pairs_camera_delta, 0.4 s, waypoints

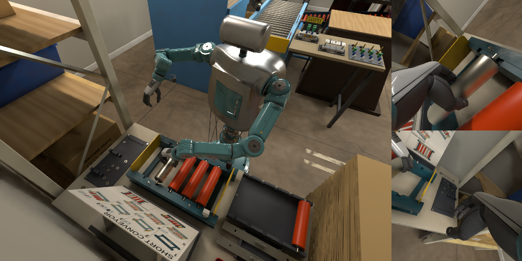R -237 -158 1065, -1 64 77, -77 49 -42, 34, tips 15 23 124, 21 71 125, 4 72 125. L -133 169 972, -5 71 70, 88 36 -30, 43, tips 15 -17 124, 21 -75 125, 4 -76 125. Base. Camera 941, 1 -65 -76

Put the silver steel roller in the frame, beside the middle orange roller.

R: position x=+0 y=+0 z=+1 rotation rx=+0.1 ry=+0.3 rz=+0.2 grip=+1 thumb thumb_x=+0 thumb_y=-1 thumb_z=+0 index index_x=+0 index_y=+1 index_z=+0 middle middle_x=+0 middle_y=+0 middle_z=+0 | L: position x=+0 y=+4 z=+5 grip=-15 thumb thumb_x=+4 thumb_y=-42 thumb_z=-15 index index_x=-1 index_y=+29 index_z=-9 middle middle_x=+1 middle_y=+16 middle_z=-5 | base forward=+0 left=+0 turn_left=+0.0
